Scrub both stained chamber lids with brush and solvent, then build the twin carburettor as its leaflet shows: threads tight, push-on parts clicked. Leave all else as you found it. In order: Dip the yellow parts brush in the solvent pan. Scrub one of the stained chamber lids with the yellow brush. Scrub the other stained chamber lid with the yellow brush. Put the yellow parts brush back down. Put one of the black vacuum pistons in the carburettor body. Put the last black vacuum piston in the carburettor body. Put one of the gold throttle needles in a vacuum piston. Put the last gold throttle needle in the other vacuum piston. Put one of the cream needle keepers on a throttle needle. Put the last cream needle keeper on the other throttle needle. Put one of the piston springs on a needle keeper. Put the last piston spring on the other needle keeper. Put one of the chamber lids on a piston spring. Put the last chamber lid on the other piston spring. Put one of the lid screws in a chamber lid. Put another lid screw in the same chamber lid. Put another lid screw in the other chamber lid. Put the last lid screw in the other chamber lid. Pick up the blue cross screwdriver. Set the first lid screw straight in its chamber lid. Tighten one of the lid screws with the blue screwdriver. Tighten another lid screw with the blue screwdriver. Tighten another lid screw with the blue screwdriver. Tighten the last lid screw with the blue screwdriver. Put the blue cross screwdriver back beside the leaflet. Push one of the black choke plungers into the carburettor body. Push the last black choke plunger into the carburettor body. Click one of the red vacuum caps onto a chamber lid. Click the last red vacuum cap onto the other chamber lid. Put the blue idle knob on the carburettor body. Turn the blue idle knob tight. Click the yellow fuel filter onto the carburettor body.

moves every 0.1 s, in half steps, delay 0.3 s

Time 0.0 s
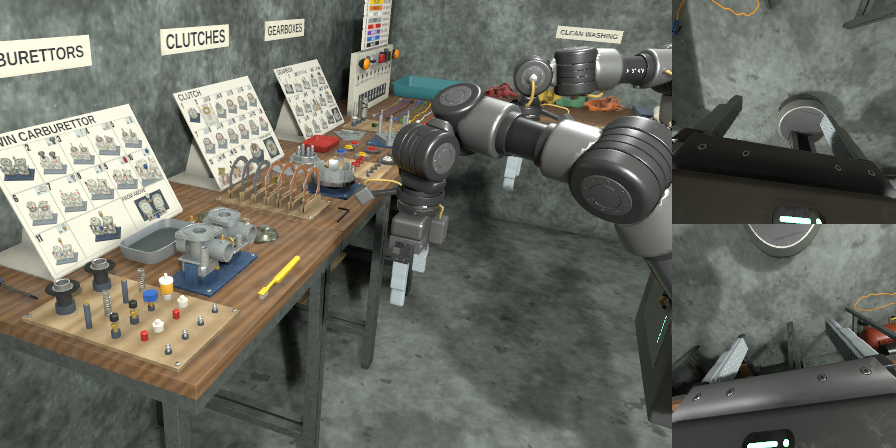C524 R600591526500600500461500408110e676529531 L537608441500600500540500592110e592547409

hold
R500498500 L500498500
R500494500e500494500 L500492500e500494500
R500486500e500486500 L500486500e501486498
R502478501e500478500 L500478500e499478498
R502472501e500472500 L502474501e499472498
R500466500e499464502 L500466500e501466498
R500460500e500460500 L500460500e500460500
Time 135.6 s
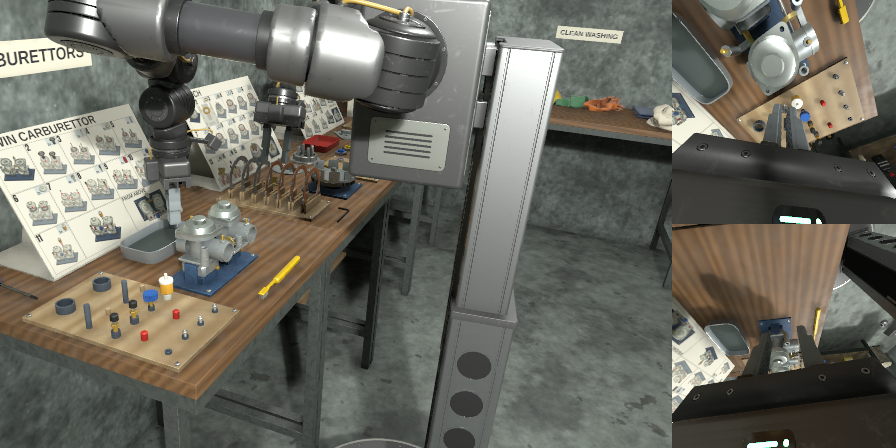C524 R472598561492594467597500478036e500517638 L432608492500600500542499409008e427513438

L499520498
L501522498
L500524500
L502518501
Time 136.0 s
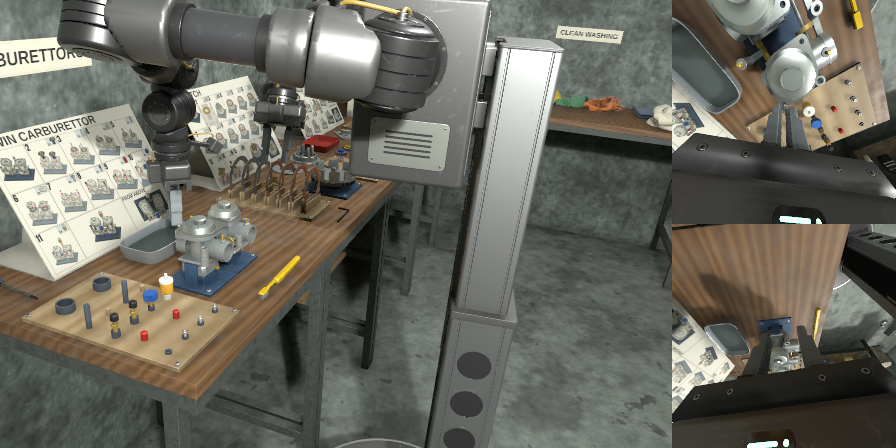C524 R472598560492594467597500478036e500517638 L431612495500600500541500409008e427517441

hold
hold
hold
L498508499
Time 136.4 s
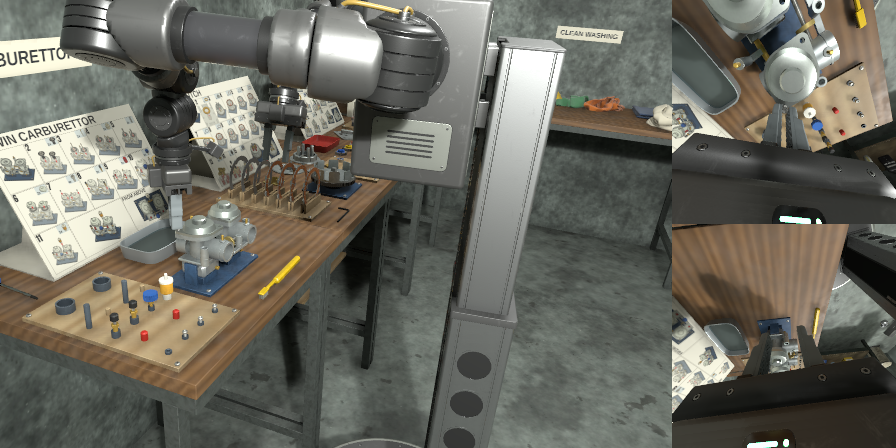C524 R472598560492594467597500478036e500517638 L432614495499600500541500409008e427518441

L498500499
L498498499
hold
hold
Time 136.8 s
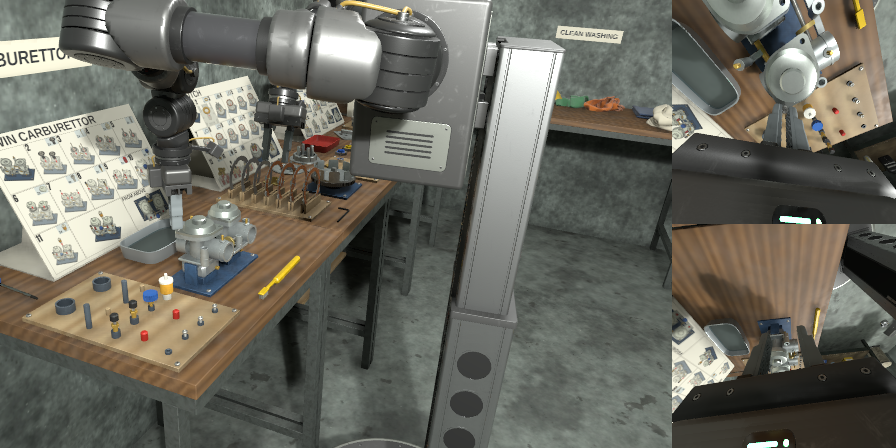C524 R472598560492594467597500478036e500517638 L432613496500600500541500409008e427518441

L502500501
L501508502
L499516502
L500516500e499504502
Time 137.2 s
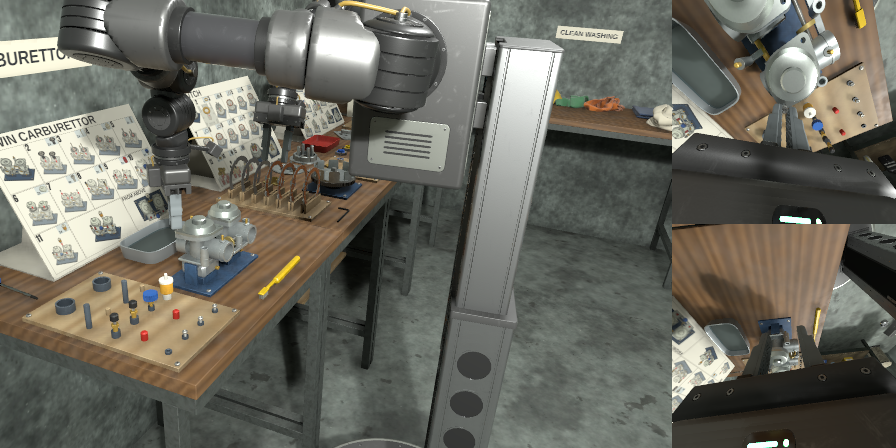C524 R472598560492594467597500478036e500517638 L431613496500600500541500409008e427518441

hold
hold
L500506500
L498498499
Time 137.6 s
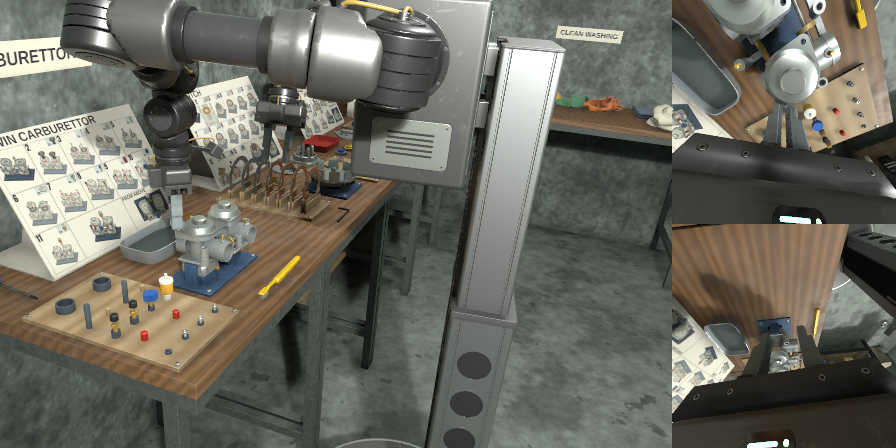C524 R472598560492594467597500478036e500517638 L432614496500600500541500409008e427517442

L498496499
hold
hold
L501500498
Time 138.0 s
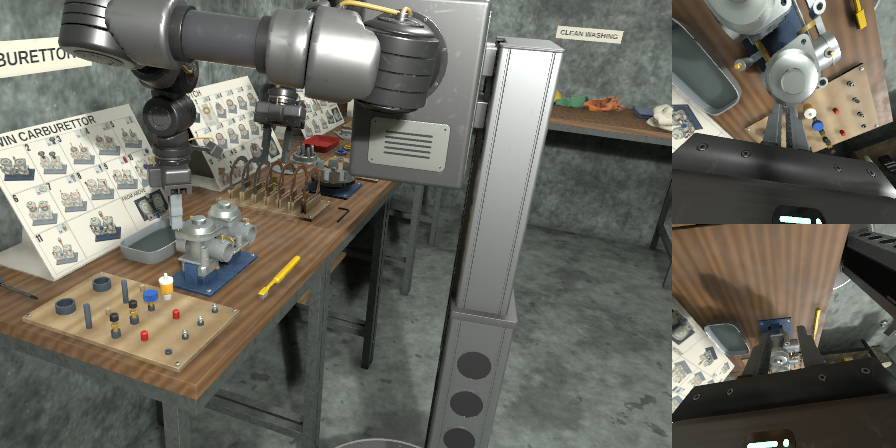C524 R472598560492594467597500478036e500517638 L431613496500600500541500409008e427517442

L499510498
L498518499
L500516500
hold
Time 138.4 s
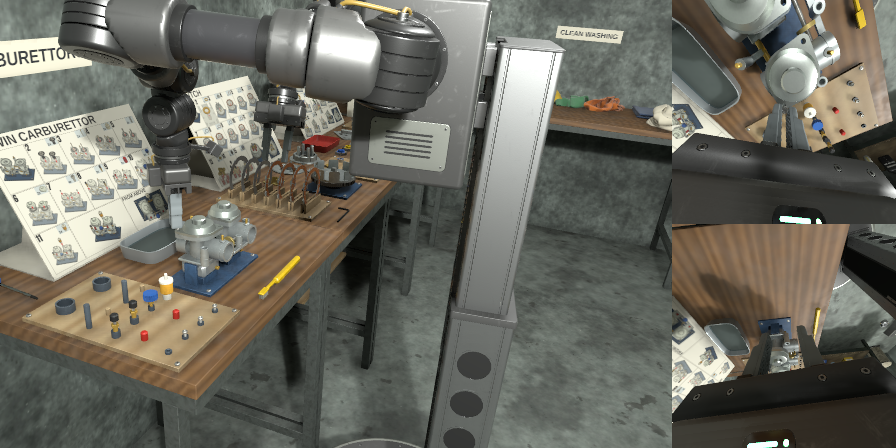C524 R472598560492594467597500478036e500517638 L431614496500600500541500409008e427517441

hold
hold
L499506498
L499498498
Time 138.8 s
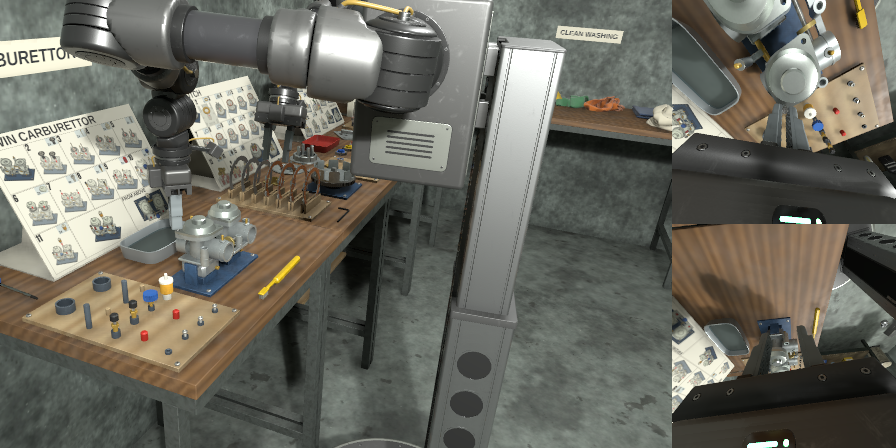C524 R472598560492594467597500478036e500517638 L431614496500600500541500409008e427517442

L499496498
hold
hold
L501500498
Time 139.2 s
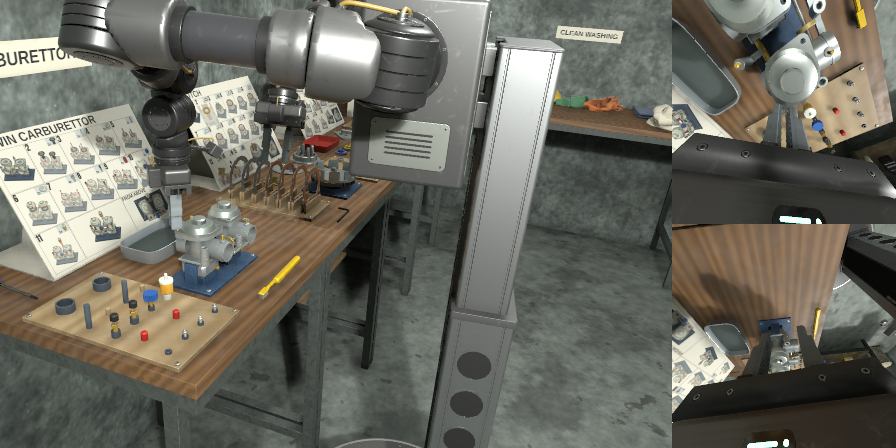C524 R472598560492594467597500478036e500517638 L431613495500600500541500409008e427517441

L501508498
L501518498
L500516500
hold
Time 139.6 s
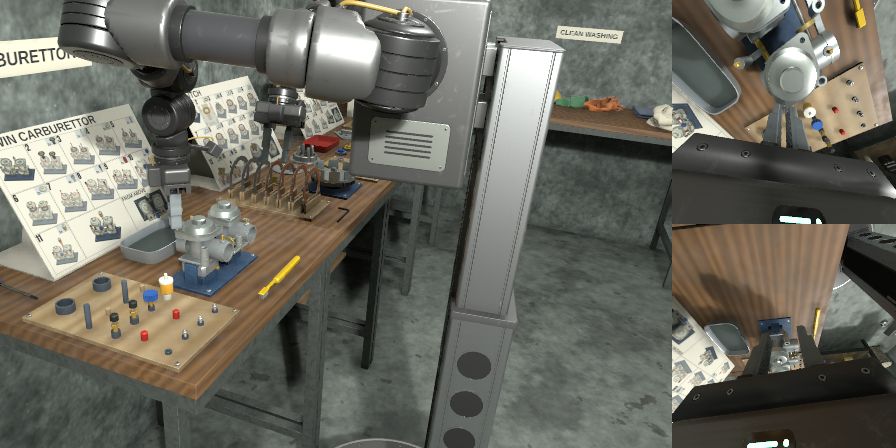C524 R472598560492594467597500478036e500517638 L431614495500600500541500409008e427517441

hold
hold
L498506499
L498498499
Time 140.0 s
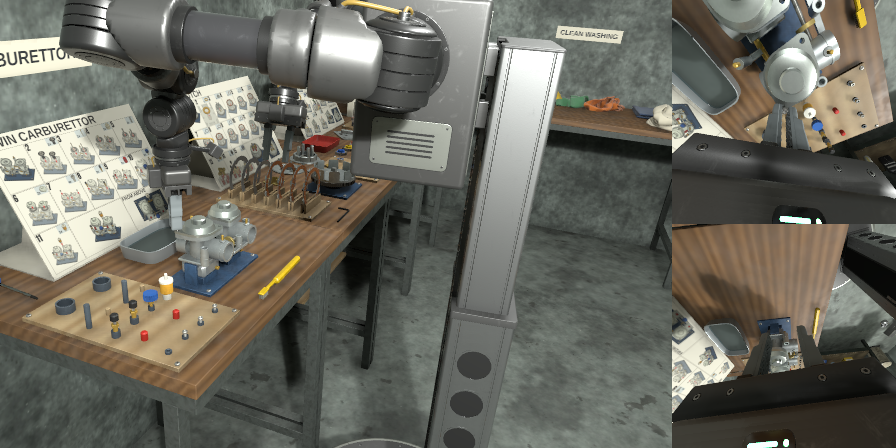C524 R472598560492594467597500478036e500517638 L431614495500600500541500409008e427518441

L498496499
hold
L502498499
L504500499
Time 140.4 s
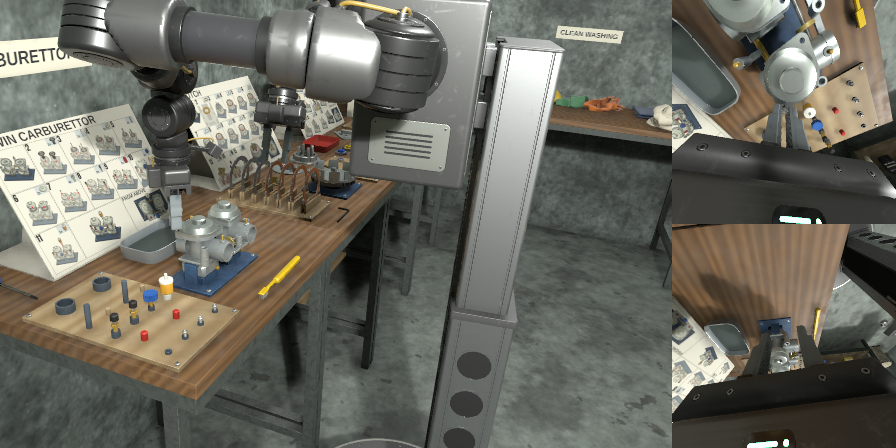C524 R472598560492594467597500478036e500517638 L431613495500600500541500409008e427517441

L502508499
L500516500
L500514500
hold
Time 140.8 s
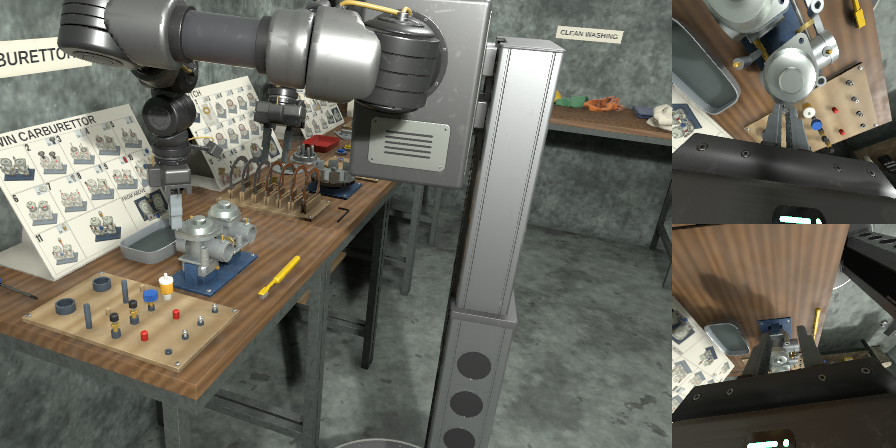C524 R472598560492594467597500478036e500517638 L432614495500600500541500409008e427518441

hold
hold
L498506499
L499498498
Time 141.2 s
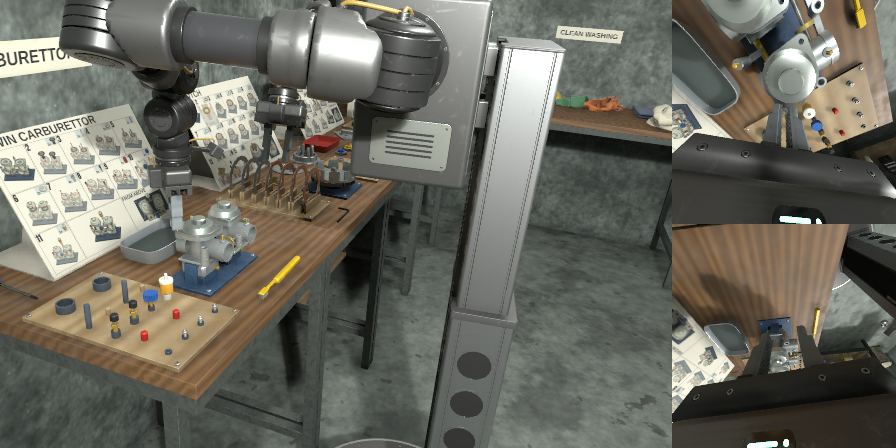C524 R472598560492594467597500478036e500517638 L432614495500600500541500409008e427518441

L499496498
hold
L502498501
L503500503
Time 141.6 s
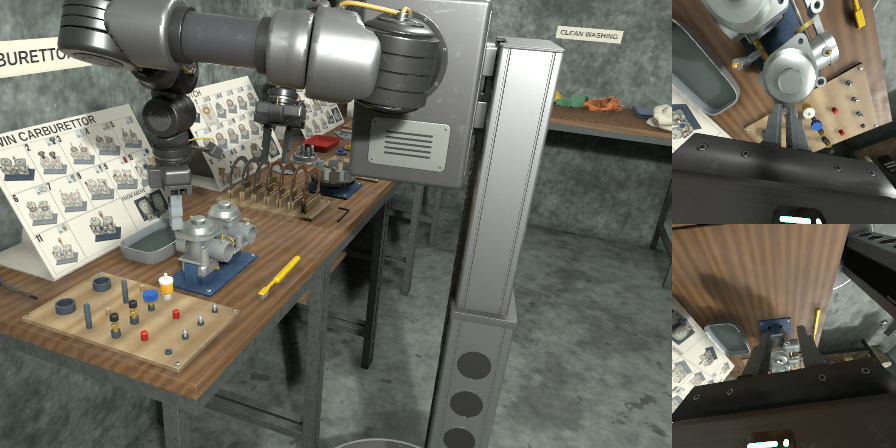C524 R472598560492594467597500478036e500517638 L431613495500600500541500409008e427517441

L501508502
L500516500
L500514500
hold
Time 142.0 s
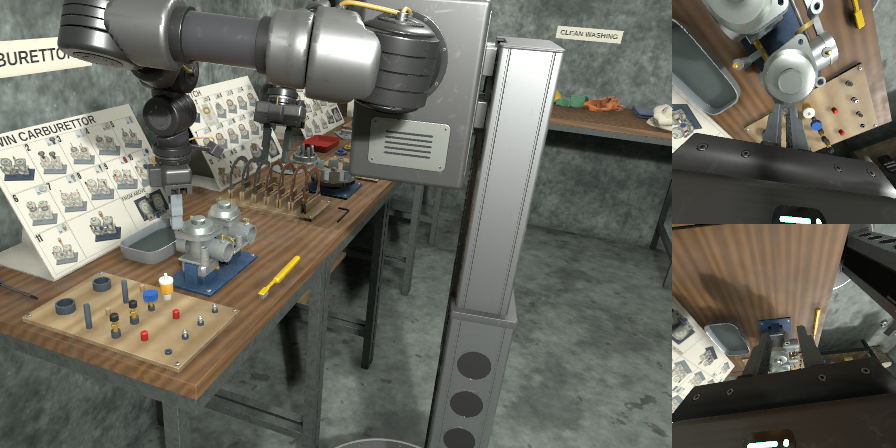C524 R472598560492594467597500478036e500517638 L432614495500600500541500409008e427518441

hold
hold
L501504498
L501496498
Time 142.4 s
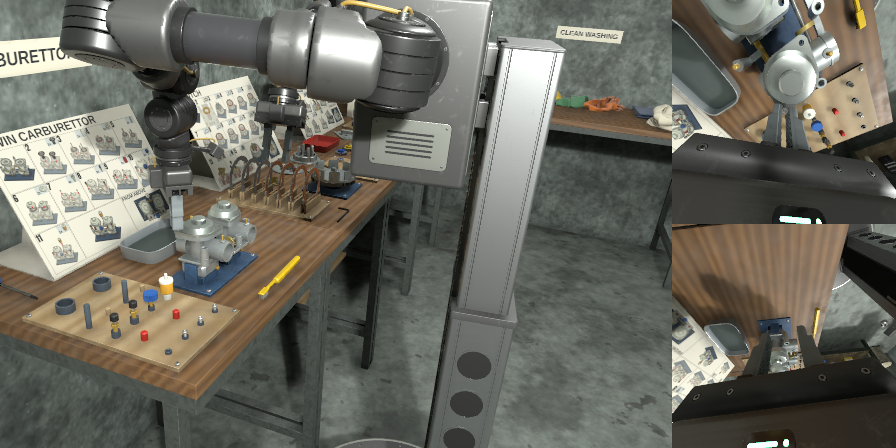C524 R472598560492594467597500478036e500517638 L432614495500600500541500409008e427518441

hold
L500496500
hold
L499500502
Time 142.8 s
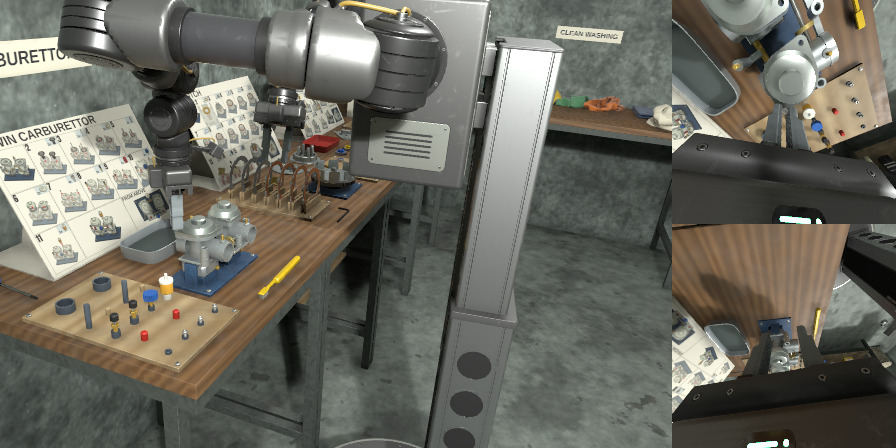C524 R472598560492594467597500478036e500517638 L432613495500600500541500409008e427518441

L499510502
L500518500
L500514500
hold
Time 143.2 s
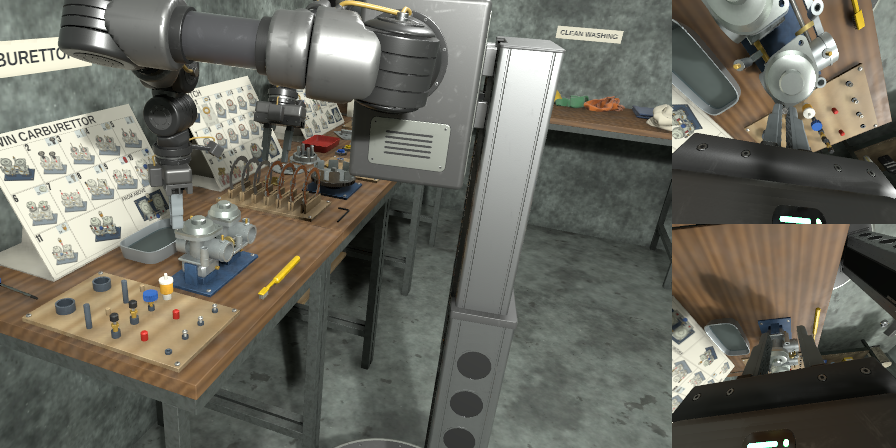C524 R472598560492594467597500478036e500517638 L432614496500600500541500409008e427518441

hold
L499502498500500500512
hold
hold
hold
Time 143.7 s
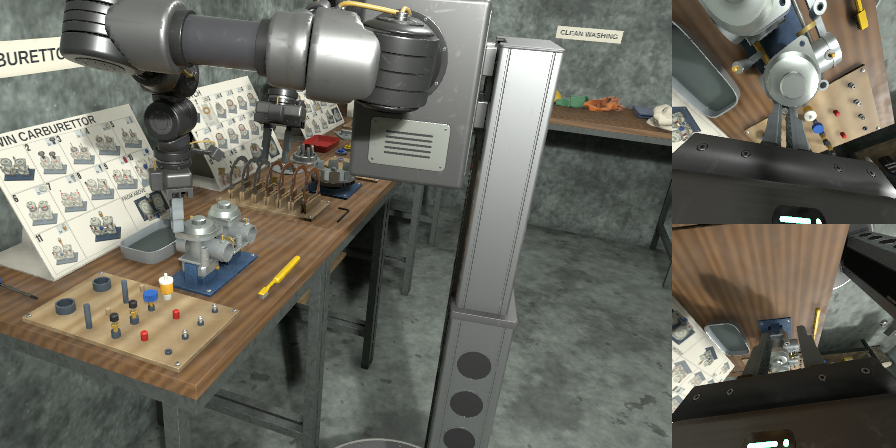C524 R472598560492594467597500478036e500517638 L432615496500600500541500409008e427519441

L500496500
L502482501
L503468497e502470499
L504472485500498500500
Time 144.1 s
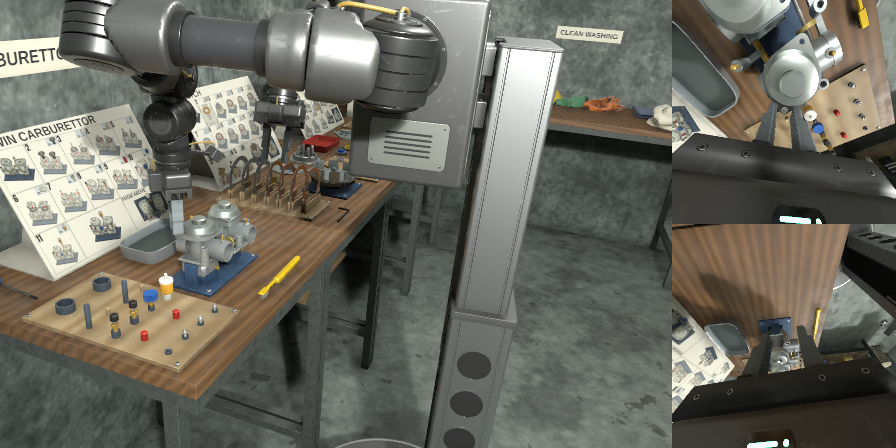C524 R472598560492594467597500478036e500517638 L432616495500600500541500409020e427519441

L510486465500494500500
L520504439500490500500
L527518416500486500500
L531532403500486500500
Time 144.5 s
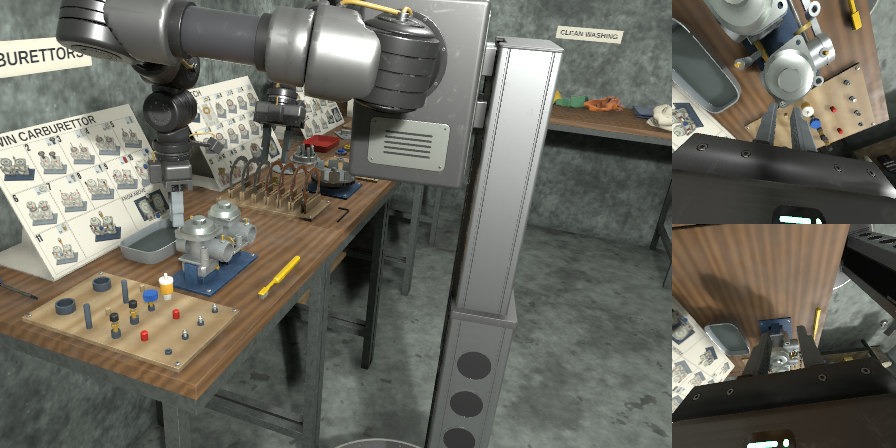C524 R472598561492594467597500478036e500517638 L432611494500600500542500409020e427515438

L532540399500486500500
L534548399500486500500
L533552401500486500500e514538410
L531558407498486499500e517542420
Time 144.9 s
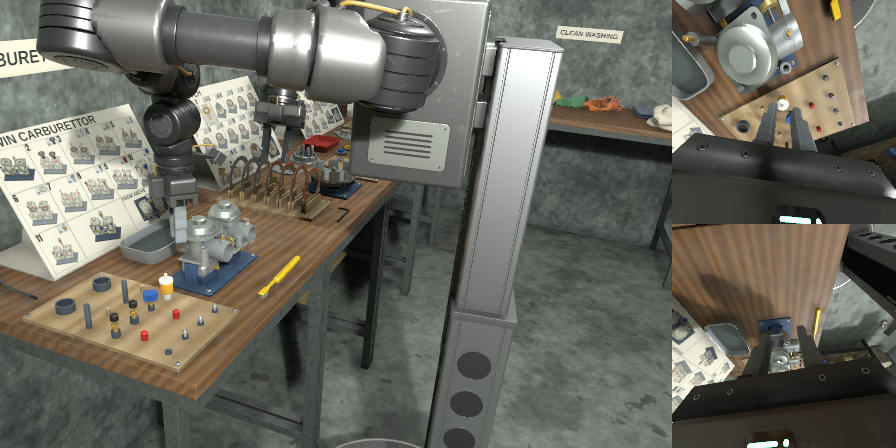C524 R472598560492594467597500478036e500517638 L438615476499600500550500414020e427520421

L530564413498486499500e521548421
L523566430500490500500e524550434
L517564451500494500500
L508552473500496500500
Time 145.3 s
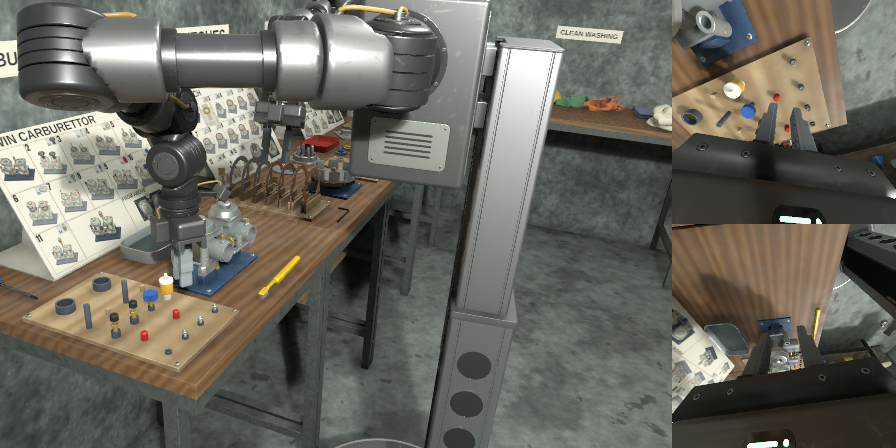C524 R472598560492594467597500478036e500517638 L445627456500600500559500419020e431529403

L502536492
L499518502
hold
hold
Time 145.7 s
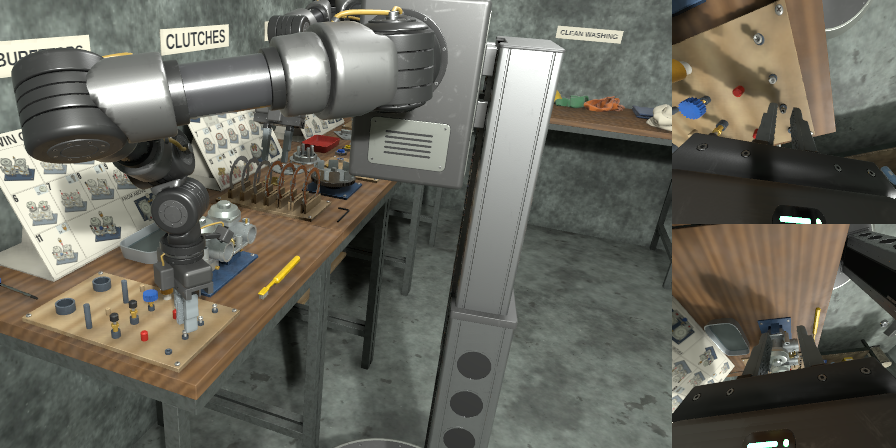C524 R472598560492594467597500478036e500517638 L447639447500600500563500422020e434537397

hold
hold
hold
hold
hold
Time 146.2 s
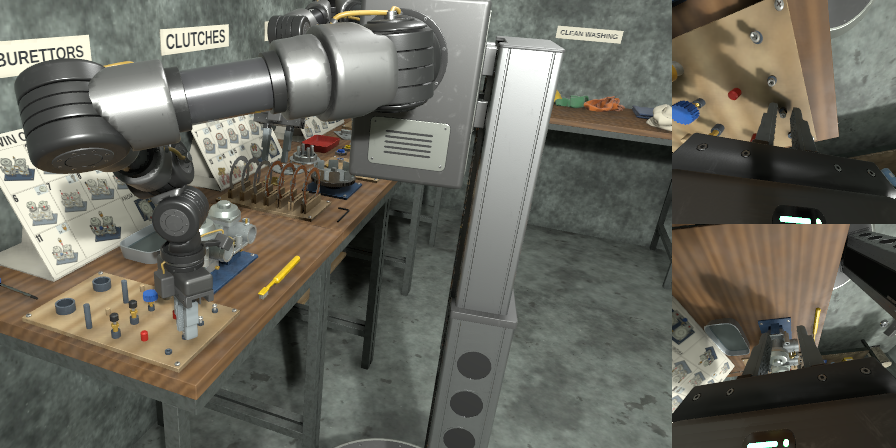C524 R472598560492594467597500478036e500517638 L447640447500600500563500422020e434538397

L502498501500500500480
hold
L500500500
hold
L499490502
L499472502
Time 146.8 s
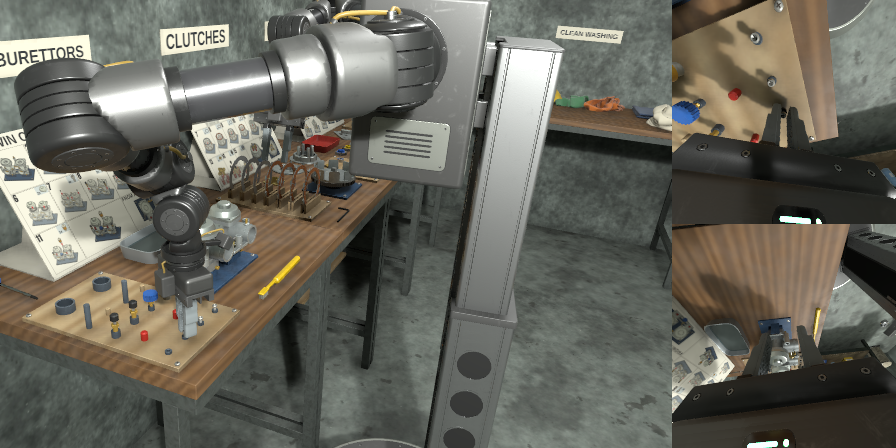C524 R472598560492594467597500478036e500517638 L448640447500600500563500422008e434538397

L500458513500502500500
L504450530500506500500
L505446556498508499500
L506440579498510499500e470452589
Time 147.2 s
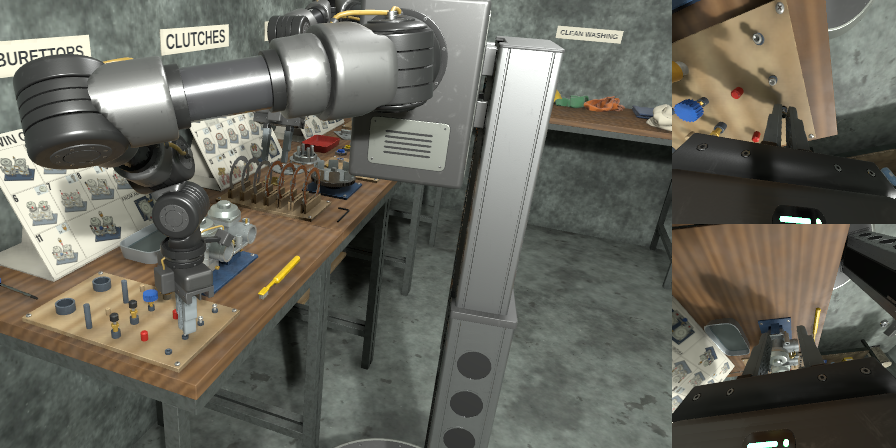C524 R472598560492594467597500478036e500517638 L447636447500600500563500422008e433535397

L505436595500512500500e473446605
L508438602501514498500e481448607
L509442603501514498500
L508448602500512500500
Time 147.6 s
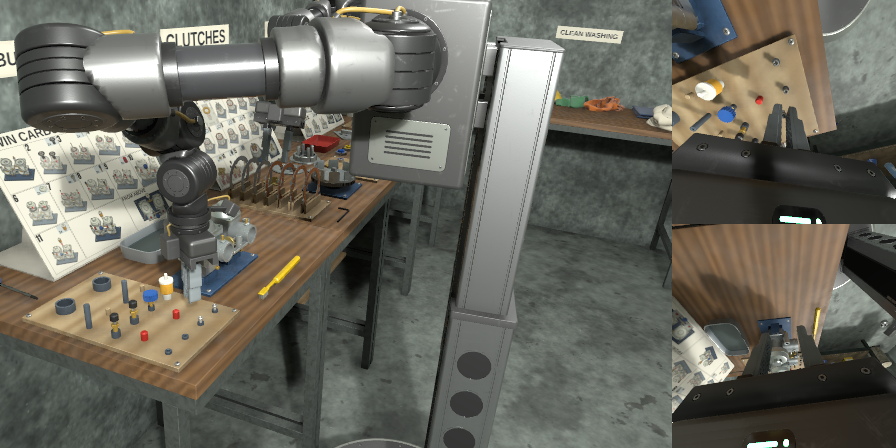C524 R472598560492594467597500478036e500517638 L448625460499600500558500418008e428525414

L507454604500512500500
L507458610500514500500
L508470602500512500500
L508486588500512500500e512486579
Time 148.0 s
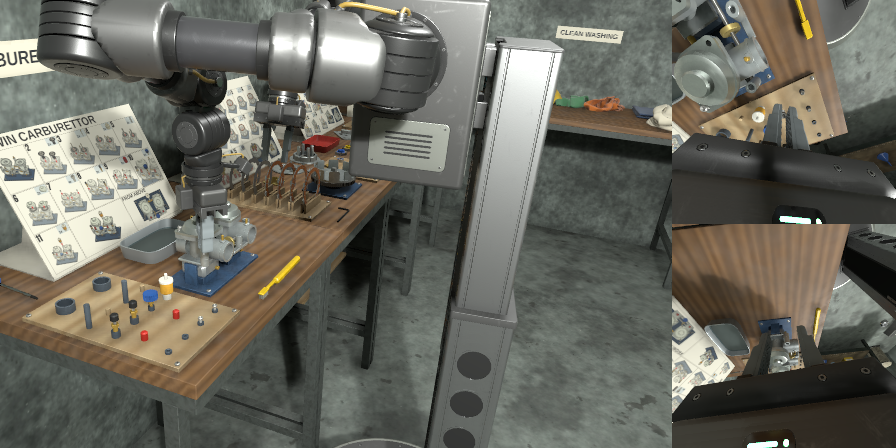C524 R472598560492594467597500478036e500517638 L450613482500600500550500413008e427516436

L505506560502508501500e511500555
L501520532502504501500
L500524508
L498520499
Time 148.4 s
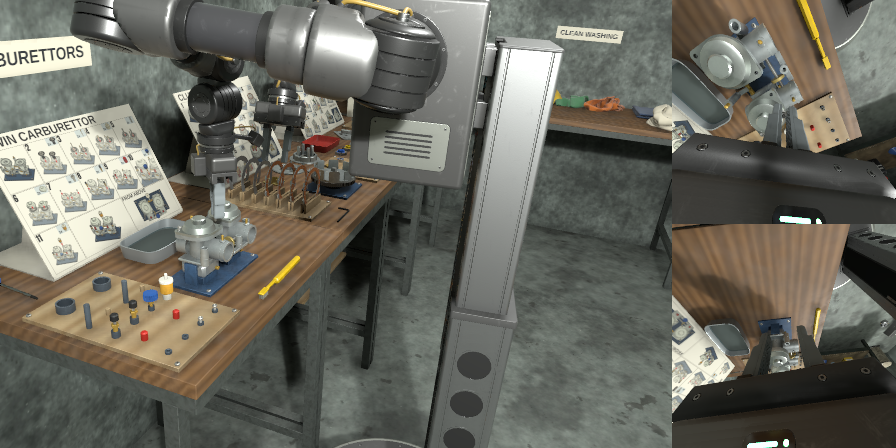C524 R472598561492594467597500478036e500517638 L451608502500600499542499409008e429513453

L501520498
L502524501
L500520500
hold
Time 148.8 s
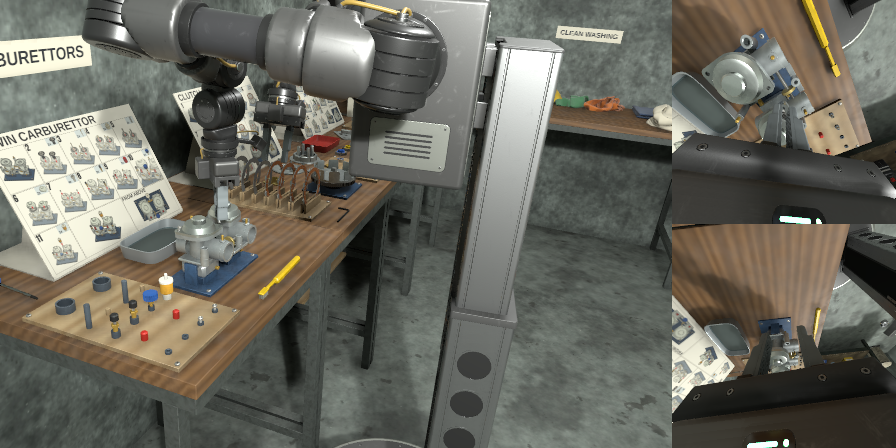C524 R472598560492594467597500478036e500517638 L451612504500600500541500409008e429517455

hold
hold
L500504500500500500512
hold
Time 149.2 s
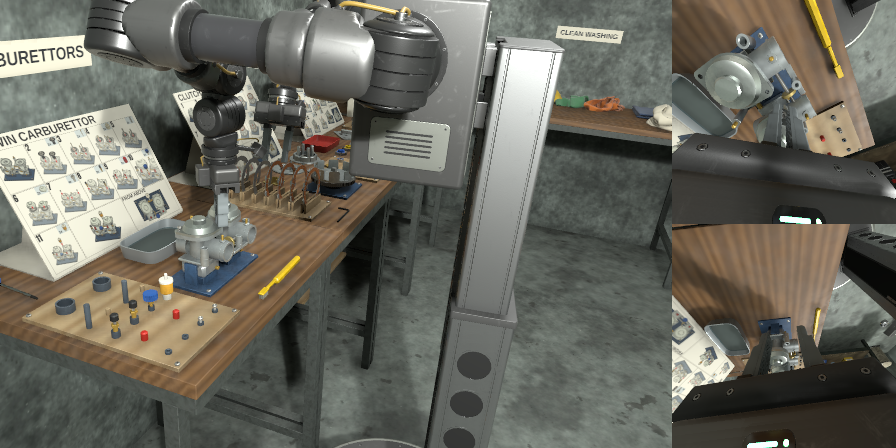C524 R472598560492594467597500478036e500517638 L452615505500600500541500409008e429519455

hold
hold
L501496498
L501478498
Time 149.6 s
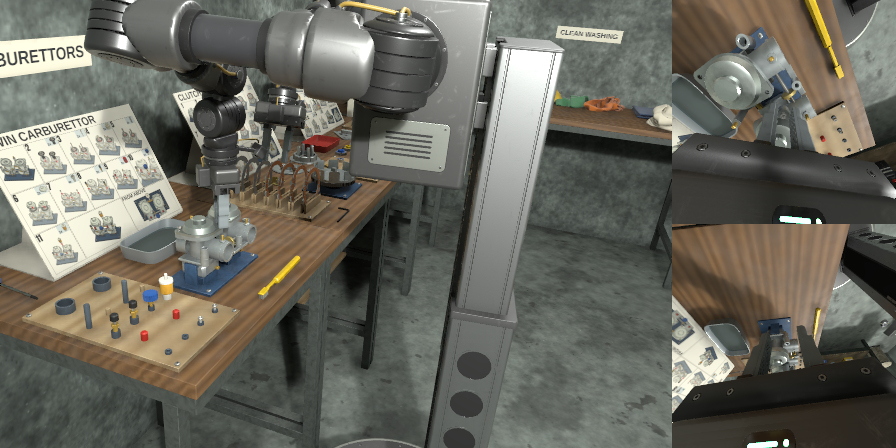C524 R472598560492594467597500478036e500517638 L452616505500600500541500409020e429519455

L500462494500494500500
L500464477500470500500
L500478456500444500500
L500498437500424500500e490484447
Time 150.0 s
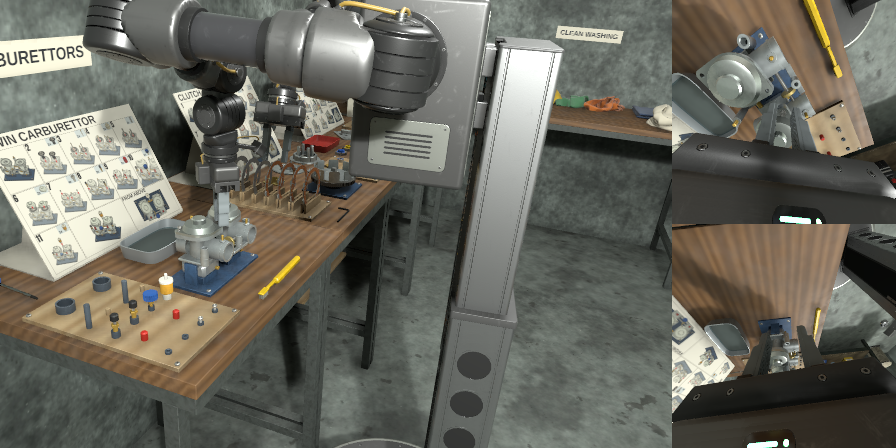C524 R472598560492594467597500478036e500517638 L451611504500600500542500409020e429516454

L500516423500414500500e490488441
L500530415501410498500e490514426
L501538411501410498500e491534416
L501546411500410500500e495544417
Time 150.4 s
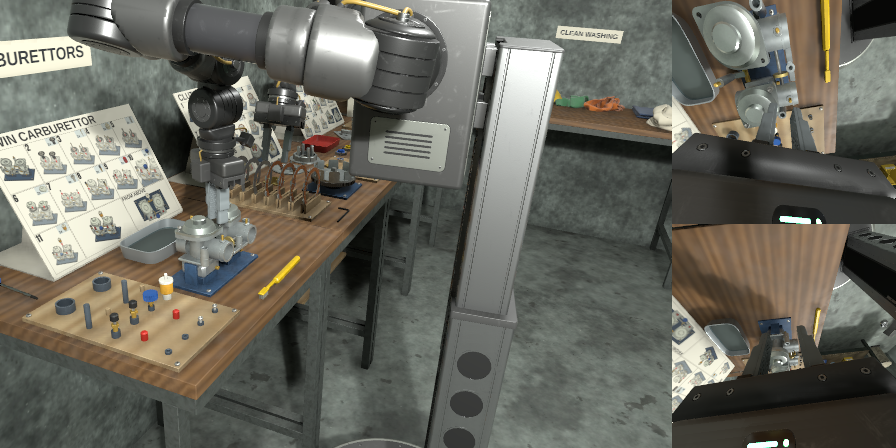C524 R472598560492594467597500478036e500517638 L451610492499600500581501441020e428514444

L499550412498410499500e498546420
L501560411498408499500e504558409
L502566415500412500500e512566408
L501572425500422500500e520572418
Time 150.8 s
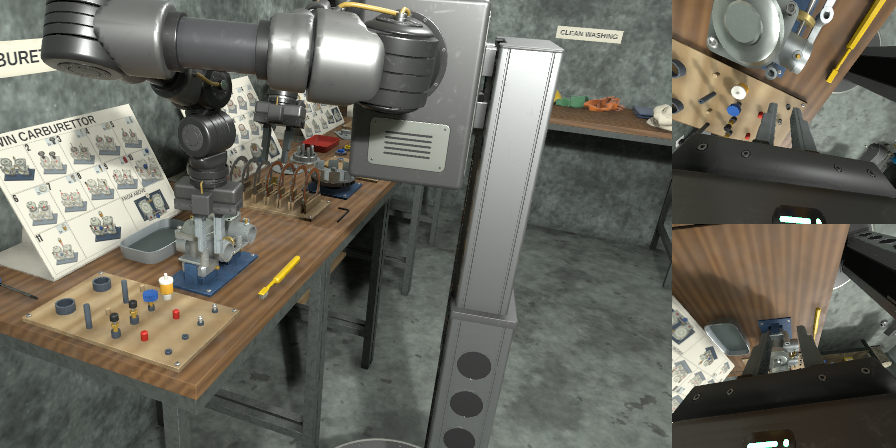C524 R472598560492594467597500478036e500517638 L451620473500600500600500504020e426522426

L498572443500436500500e520564437
L499562466500460500500e516550461
L501544488e508532486
L500520500
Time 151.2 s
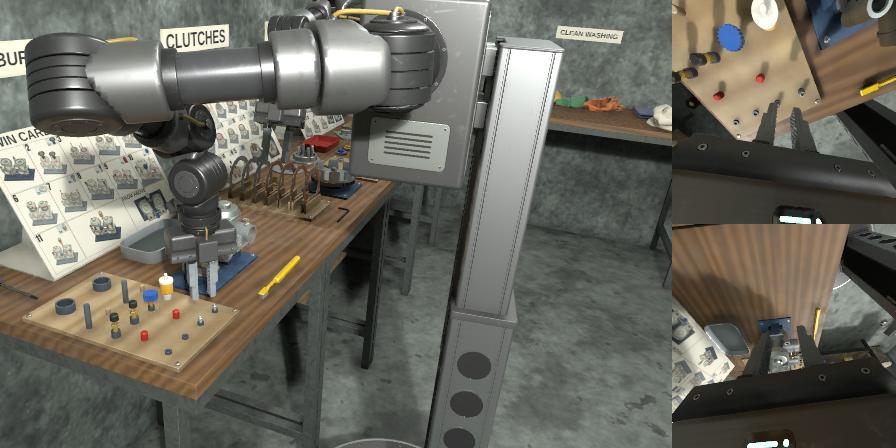C524 R472598560492594467597500478036e500517638 L451634458500600500582500558020e430536409

hold
hold
L500500500
L500500500500500500480
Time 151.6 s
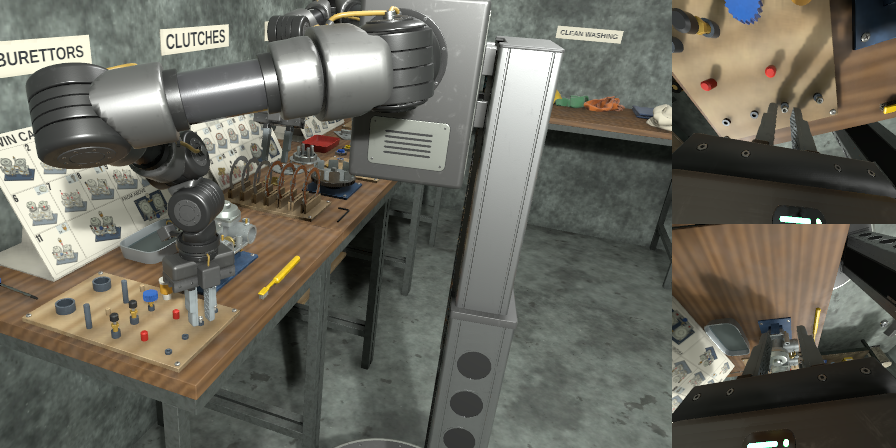C524 R472598560492594467597500478036e500517638 L451640456500600500578500563020e431540407

hold
hold
hold
hold
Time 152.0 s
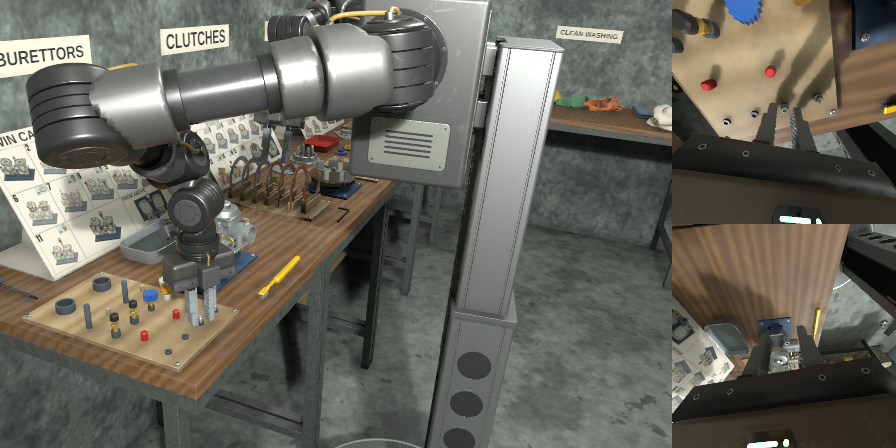C524 R472598560492594467597500478036e500517638 L451640456500600500578500563013e431540407

hold
L500498500
L500482500
L501464504
L503452520500504500500
L503448540500506500500
